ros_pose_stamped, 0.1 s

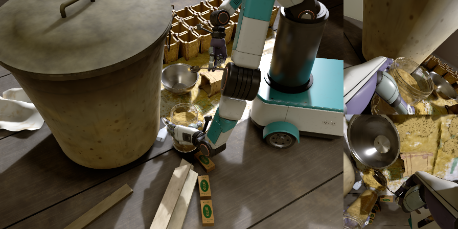R 324 -41 192, 3 95 -30, -10 -29 -95, 0, tips 16 41 121, 24 54 121, 6 54 122, -8 29 64, -17 31 56. L 388 253 141, 14 -89 -44, -98 -19 6, 93, tips 11 11 120, 22 -113 114, 3 -106 122, -13 -105 119, -28 -97 101. Camera 182 1194 1204, 18 -66 -72, -98 -22 -4
right_pose: {position: {x: 0.3237, y: -0.0412, z: 0.1923}, orientation: {x: -0.804, y: 0.050, z: 0.019, w: 0.592}}
right_gripper: {position: 0.0000}
right_thumb: {thumb_x: 0.0156, thumb_y: 0.0411, thumb_z: 0.1209}
right_index: {index_x: 0.0242, index_y: 0.0538, index_z: 0.1209}
right_middle: {middle_x: 0.0056, middle_y: 0.0544, middle_z: 0.1221}
right_ring: {ring_x: -0.0079, ring_y: 0.0290, ring_z: 0.0640}
right_little: {little_x: -0.0172, little_y: 0.0309, little_z: 0.0564}
left_pose: {position: {x: 0.3880, y: 0.2532, z: 0.1408}, orientation: {x: 0.665, y: -0.528, z: 0.391, w: 0.355}}
left_gripper: {position: 0.0931}
left_thumb: {thumb_x: 0.0112, thumb_y: 0.0112, thumb_z: 0.1196}
left_index: {index_x: 0.0219, index_y: -0.1132, index_z: 0.1141}
left_middle: {middle_x: 0.0025, middle_y: -0.1059, middle_z: 0.1221}
left_ring: {ring_x: -0.0125, ring_y: -0.1048, ring_z: 0.1189}
left_little: {little_x: -0.0280, little_y: -0.0972, little_z: 0.1007}

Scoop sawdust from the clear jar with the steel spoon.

right_pose: {position: {x: 0.3230, y: -0.0408, z: 0.1925}, orientation: {x: -0.804, y: 0.049, z: 0.019, w: 0.592}}
right_thumb: {thumb_x: 0.0166, thumb_y: 0.0529, thumb_z: 0.1160}
right_index: {index_x: 0.0225, index_y: 0.0485, index_z: 0.1193}
right_middle: {middle_x: 0.0059, middle_y: 0.0493, middle_z: 0.1197}
right_ring: {ring_x: -0.0082, ring_y: 0.0292, ring_z: 0.0631}
right_little: {little_x: -0.0170, little_y: 0.0310, little_z: 0.0574}
left_pose: {position: {x: 0.3870, y: 0.2540, z: 0.1415}, orientation: {x: 0.666, y: -0.527, z: 0.391, w: 0.355}}
left_gripper: {position: 0.0910}
left_thumb: {thumb_x: 0.0118, thumb_y: 0.0074, thumb_z: 0.1200}
left_index: {index_x: 0.0220, index_y: -0.1137, index_z: 0.1139}
left_middle: {middle_x: 0.0040, middle_y: -0.0976, middle_z: 0.1236}
left_ring: {ring_x: -0.0125, ring_y: -0.1041, ring_z: 0.1191}
left_little: {little_x: -0.0279, little_y: -0.0970, little_z: 0.1008}
